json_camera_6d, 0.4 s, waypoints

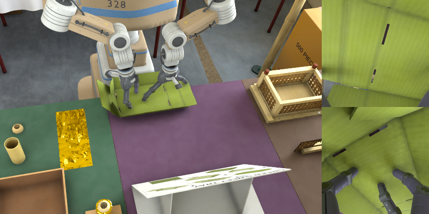R -112 -36 1394, 9 63 77, 27 -76 59, 64, tips 0 -41 146, 0 40 146. L 19 -61 1455, -10 59 80, -85 37 -38, 126, tips 0 101 126, 0 -101 129. Base. Camera 1123, 11 -59 -80
{"right": {"position": [-0.112, -0.036, 1.394], "rotation": [-0.960, -0.152, 0.235, 0.265, -0.762, 0.591], "gripper": 0.064, "thumb": [0.000, -0.041, 0.146], "index": [0.000, 0.040, 0.146]}, "left": {"position": [0.019, -0.061, 1.455], "rotation": [0.518, 0.721, -0.461, -0.850, 0.370, -0.376], "gripper": 0.126, "thumb": [0.000, 0.101, 0.126], "index": [0.000, -0.101, 0.129]}, "base": [0.000, 0.000, 0.000]}

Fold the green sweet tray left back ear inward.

{"right": {"position": [-0.113, -0.033, 1.397], "rotation": [-0.960, -0.151, 0.235, 0.265, -0.759, 0.595], "gripper": 0.066, "thumb": [0.000, -0.042, 0.146], "index": [0.000, 0.041, 0.147]}, "left": {"position": [0.030, -0.092, 1.412], "rotation": [0.620, 0.669, -0.410, -0.778, 0.457, -0.432], "gripper": 0.126, "thumb": [0.000, 0.101, 0.127], "index": [0.000, -0.101, 0.130]}, "base": [0.000, 0.000, 0.000]}
